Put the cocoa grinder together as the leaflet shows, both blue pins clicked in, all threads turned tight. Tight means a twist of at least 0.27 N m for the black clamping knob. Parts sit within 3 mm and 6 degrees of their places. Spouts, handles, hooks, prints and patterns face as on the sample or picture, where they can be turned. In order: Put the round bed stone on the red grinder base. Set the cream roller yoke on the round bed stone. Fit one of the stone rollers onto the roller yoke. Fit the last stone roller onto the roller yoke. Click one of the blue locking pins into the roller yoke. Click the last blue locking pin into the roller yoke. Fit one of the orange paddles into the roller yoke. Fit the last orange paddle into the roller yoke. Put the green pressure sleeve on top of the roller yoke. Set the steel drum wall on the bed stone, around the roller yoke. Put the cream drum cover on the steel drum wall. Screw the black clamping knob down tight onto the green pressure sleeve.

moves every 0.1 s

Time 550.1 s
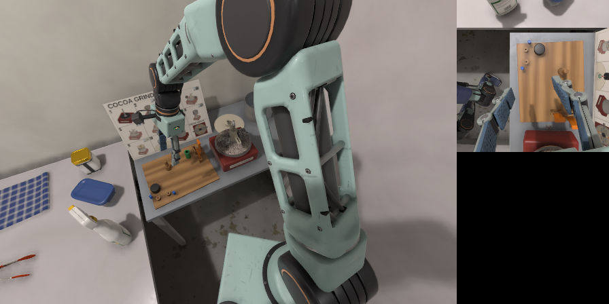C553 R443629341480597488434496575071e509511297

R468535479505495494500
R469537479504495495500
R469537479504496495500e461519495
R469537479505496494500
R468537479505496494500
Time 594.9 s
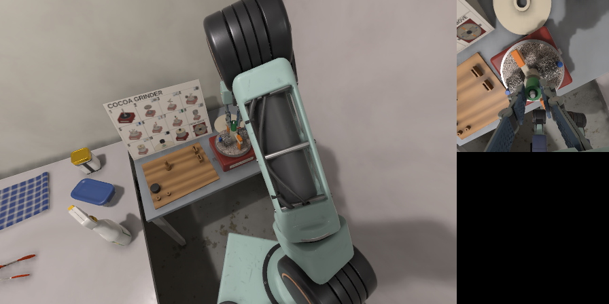C553 R504633386500600500598500519025e504523308

R500506500
R501502500
hold
hold
R500501500500500500520
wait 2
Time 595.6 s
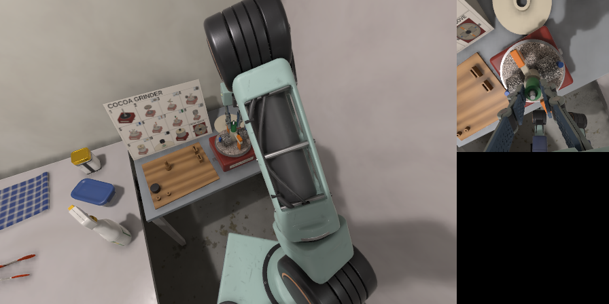C553 R504635386500600500598500519031e504523309

hold
hold
hold
R500495500
R500488500e498497496
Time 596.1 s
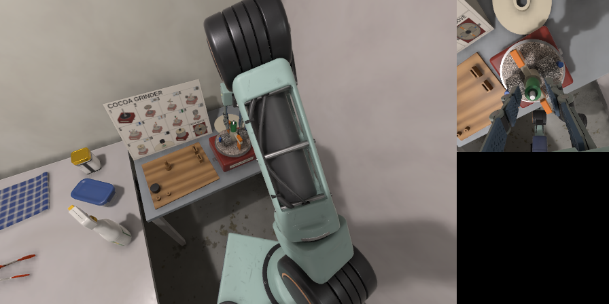C553 R504634386500600500598500519045e504523308

R502478505500499500500
R505470512500496500500
R510474525500492500500
R514488540499490500500
R517505549499488500500
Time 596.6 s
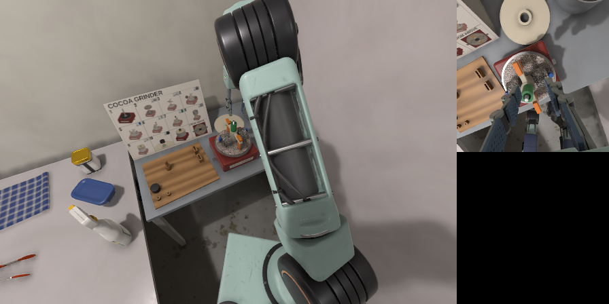C553 R508622397500600500596500529045e508526314

R517518548500487500500
R516528544501487500500
R513537538501488501500
R512543532501488501500
R510545529501489500500
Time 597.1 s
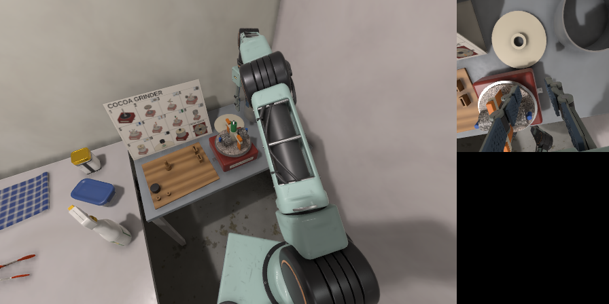C553 R516638419499600500586501551045e518553333

R507540522501492500500
R504530512501496500500
R501516504501498501500
R500507501
hold
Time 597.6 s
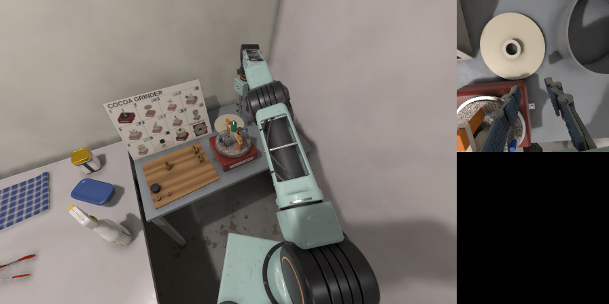C553 R518651425499600500582501558045e523570338

hold
hold
B504499500
B516498500
R500501501 B532495500
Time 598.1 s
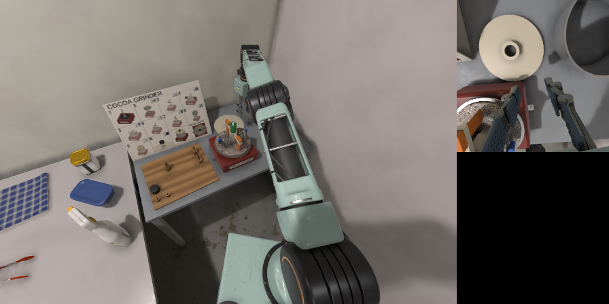C553 R518651426499600501582500558045e523570339

B544493500
B547493500
B542494500
B530496500
B513498500
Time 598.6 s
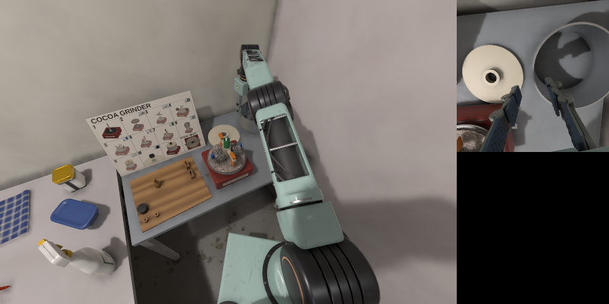C553 R518651425499600500582501558045e523570339

hold
hold
hold
hold
hold
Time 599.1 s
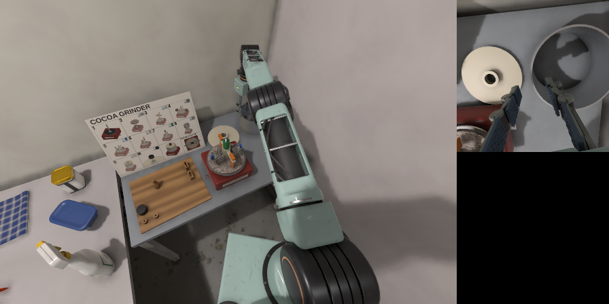C553 R518651425499600500582501558045e523570338

R500505500500500500485
R500511500
R500516500
R500519501
R500520501
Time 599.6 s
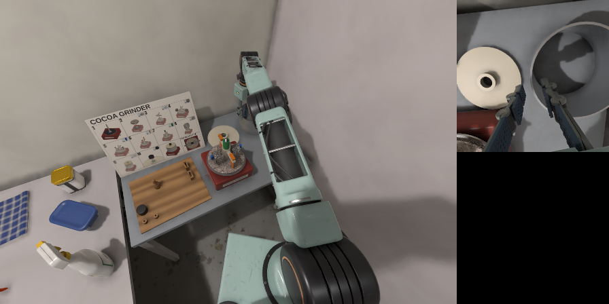C553 R518659425499600500582501558030e523574339

R500520500
R499515500
R499511500
R500506500
R500502500
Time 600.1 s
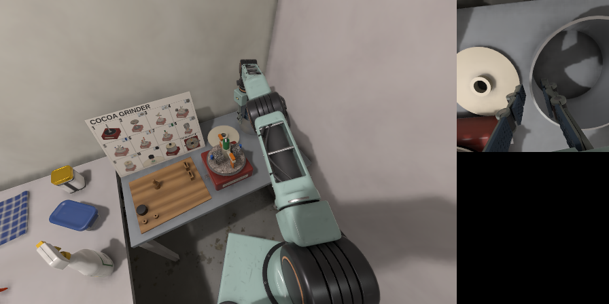C553 R518665425499600500582501557030e523579339

hold
hold
R500500500500500499469
hold
R500500500500500500500
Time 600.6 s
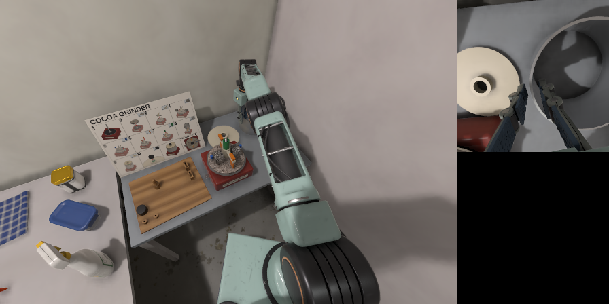C553 R518665425500600500582500557017e523579339

hold
hold
hold
hold
hold
R500499500
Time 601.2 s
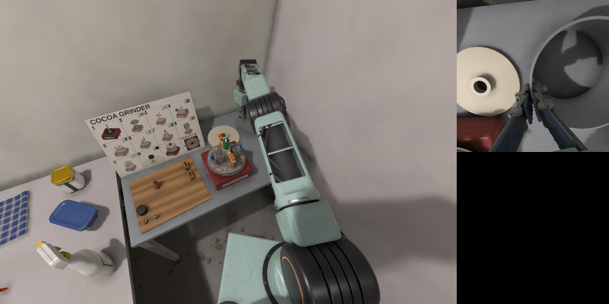C553 R518665425499600500582500557002e523579339

R500492500
R499481499
R494466492500503500500
R489454484501505499500
R485449478501505499500
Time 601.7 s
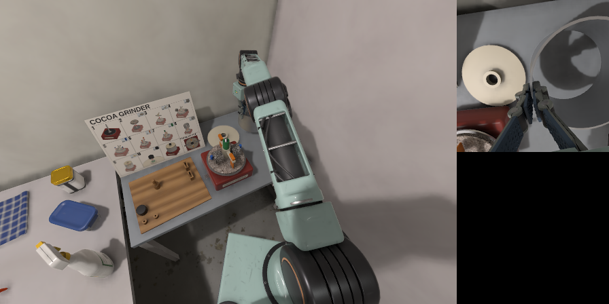C553 R515653422498600500584502554002e519563336

R485450476500505499500
R486452477500506499500
R486452477500506499500
R486451476500506499500e485463474
R485452475500506498500e486466473
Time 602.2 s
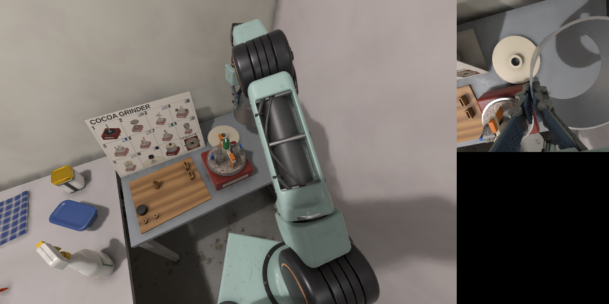C553 R508629410498600500589502545002e511536323

R482456472500506498500e488467471
R480460469500506499500e489467468
R477466464500506499500
R475472460500506499500
R473480458500506499500
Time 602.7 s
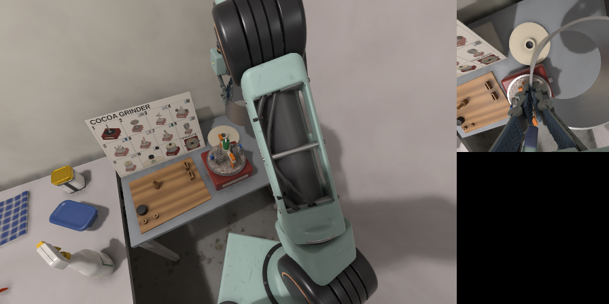C553 R495607390499600501594501533002e506518304

R472486456500506499500
R471491454500506499500
R471493454499506499500
R472499456499506499500
R474507460500505500500
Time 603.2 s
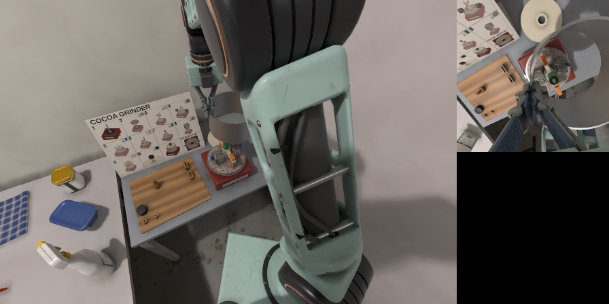C553 R479603366499600500598501521002e505507285

R483522474500503500500e492498487
R492534488
R498534497
R500522499
R501509499
